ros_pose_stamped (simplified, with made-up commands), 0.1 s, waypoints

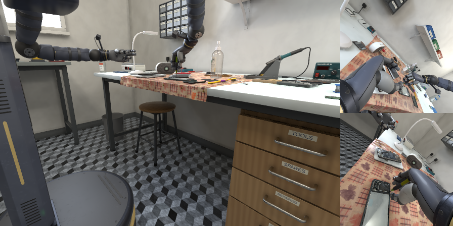R 604 -22 816, 1 16 -99, 19 97 16, 23, tips 15 28 125, 24 66 126, 6 66 125, -10 40 64, -22 39 58. L 470 230 905, 29 -96 0, -96 -29 0, 35, tips 15 -22 124, 24 -72 125, 6 -72 125, -10 -40 66, -22 -39 59. Base. Camera -69 -724 856, 63 72 -29, 75 -66 0
right_pose: {position: {x: 0.6038, y: -0.0219, z: 0.8160}, orientation: {x: -0.094, y: -0.992, z: -0.079, w: 0.003}}
right_gripper: {position: 0.0227}
right_thumb: {thumb_x: 0.0150, thumb_y: 0.0284, thumb_z: 0.1246}
right_index: {index_x: 0.0240, index_y: 0.0662, index_z: 0.1255}
right_middle: {middle_x: 0.0062, middle_y: 0.0661, middle_z: 0.1252}
right_ring: {ring_x: -0.0099, ring_y: 0.0405, ring_z: 0.0640}
right_little: {little_x: -0.0218, little_y: 0.0386, little_z: 0.0582}
left_pose: {position: {x: 0.4700, y: 0.2303, z: 0.9051}, orientation: {x: 0.567, y: -0.422, z: 0.569, w: 0.421}}
left_gripper: {position: 0.0349}
left_thumb: {thumb_x: 0.0154, thumb_y: -0.0221, thumb_z: 0.1241}
left_index: {index_x: 0.0236, index_y: -0.0720, index_z: 0.1252}
left_middle: {middle_x: 0.0060, middle_y: -0.0719, middle_z: 0.1253}
left_ring: {ring_x: -0.0097, ring_y: -0.0399, ring_z: 0.0657}
left_little: {little_x: -0.0216, little_y: -0.0385, little_z: 0.0593}
base: {forward: 0.0000, left: 0.0000, turn_left: 0.000}

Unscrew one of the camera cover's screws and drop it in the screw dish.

right_pose: {position: {x: 0.6002, y: -0.0221, z: 0.8080}, orientation: {x: -0.347, y: -0.935, z: -0.075, w: -0.016}}
right_gripper: {position: 0.0240}
right_thumb: {thumb_x: 0.0151, thumb_y: 0.0274, thumb_z: 0.1245}
right_index: {index_x: 0.0240, index_y: 0.0654, index_z: 0.1256}
right_middle: {middle_x: 0.0063, middle_y: 0.0664, middle_z: 0.1255}
right_ring: {ring_x: -0.0099, ring_y: 0.0401, ring_z: 0.0654}
right_little: {little_x: -0.0216, little_y: 0.0386, little_z: 0.0592}
left_pose: {position: {x: 0.4712, y: 0.2298, z: 0.9044}, orientation: {x: 0.568, y: -0.424, z: 0.568, w: 0.419}}
left_gripper: {position: 0.0346}
left_thumb: {thumb_x: 0.0156, thumb_y: -0.0230, thumb_z: 0.1244}
left_index: {index_x: 0.0236, index_y: -0.0715, index_z: 0.1252}
left_middle: {middle_x: 0.0060, middle_y: -0.0720, middle_z: 0.1253}
left_ring: {ring_x: -0.0098, ring_y: -0.0399, ring_z: 0.0657}
left_little: {little_x: -0.0214, little_y: -0.0390, little_z: 0.0587}
base: {forward: -0.0005, left: 0.0000, turn_left: -0.001}
